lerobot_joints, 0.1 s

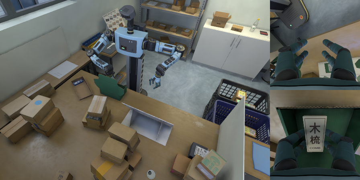R joints 60 23 -75 95 63 -95 -20, 443 -45 89, 0 -1 -100, 4 100 -1, 46, tips 19 -31 130, 19 31 131, -19 31 131, -19 -31 131. L joints 98 103 -107 126 93 -80 -97, 327 376 159, 0 -18 -98, 49 86 -16, 39, tips 18 27 131, 19 -28 131, -19 -28 131, -19 28 131. Torso joints 687. Base. Camera 1391 591 1186, -65 -25 -72, -39 92 3
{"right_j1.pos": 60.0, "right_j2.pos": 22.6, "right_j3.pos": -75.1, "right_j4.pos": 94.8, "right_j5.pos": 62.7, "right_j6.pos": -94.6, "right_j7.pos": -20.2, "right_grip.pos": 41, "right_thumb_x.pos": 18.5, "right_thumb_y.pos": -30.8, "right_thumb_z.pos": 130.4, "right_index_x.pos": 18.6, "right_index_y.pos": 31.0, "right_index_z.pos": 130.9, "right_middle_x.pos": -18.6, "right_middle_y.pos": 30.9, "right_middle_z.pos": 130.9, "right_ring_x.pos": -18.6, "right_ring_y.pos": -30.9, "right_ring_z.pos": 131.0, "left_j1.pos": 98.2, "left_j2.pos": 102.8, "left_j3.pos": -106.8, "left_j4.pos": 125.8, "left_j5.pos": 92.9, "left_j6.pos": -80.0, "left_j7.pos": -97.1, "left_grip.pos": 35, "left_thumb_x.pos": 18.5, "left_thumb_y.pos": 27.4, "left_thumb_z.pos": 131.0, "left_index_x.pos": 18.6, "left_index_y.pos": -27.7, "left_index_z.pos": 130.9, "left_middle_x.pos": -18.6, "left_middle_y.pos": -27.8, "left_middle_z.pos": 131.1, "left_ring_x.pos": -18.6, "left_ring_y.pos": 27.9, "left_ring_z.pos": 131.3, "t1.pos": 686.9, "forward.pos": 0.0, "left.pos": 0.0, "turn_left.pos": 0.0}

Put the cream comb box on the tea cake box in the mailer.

{"right_j1.pos": 56.8, "right_j2.pos": 21.8, "right_j3.pos": -77.5, "right_j4.pos": 90.8, "right_j5.pos": 59.2, "right_j6.pos": -89.5, "right_j7.pos": -21.9, "right_grip.pos": 27, "right_thumb_x.pos": 18.5, "right_thumb_y.pos": -19.9, "right_thumb_z.pos": 127.9, "right_index_x.pos": 18.6, "right_index_y.pos": 12.2, "right_index_z.pos": 126.2, "right_middle_x.pos": -18.6, "right_middle_y.pos": 13.0, "right_middle_z.pos": 126.2, "right_ring_x.pos": -18.6, "right_ring_y.pos": -12.9, "right_ring_z.pos": 126.5, "left_j1.pos": 98.2, "left_j2.pos": 102.8, "left_j3.pos": -106.8, "left_j4.pos": 125.8, "left_j5.pos": 92.9, "left_j6.pos": -80.0, "left_j7.pos": -97.1, "left_grip.pos": 35, "left_thumb_x.pos": 18.5, "left_thumb_y.pos": 27.5, "left_thumb_z.pos": 131.0, "left_index_x.pos": 18.6, "left_index_y.pos": -27.6, "left_index_z.pos": 131.0, "left_middle_x.pos": -18.6, "left_middle_y.pos": -28.3, "left_middle_z.pos": 131.1, "left_ring_x.pos": -18.6, "left_ring_y.pos": 28.8, "left_ring_z.pos": 131.1, "t1.pos": 687.0, "forward.pos": 0.0, "left.pos": 0.0, "turn_left.pos": 0.0}
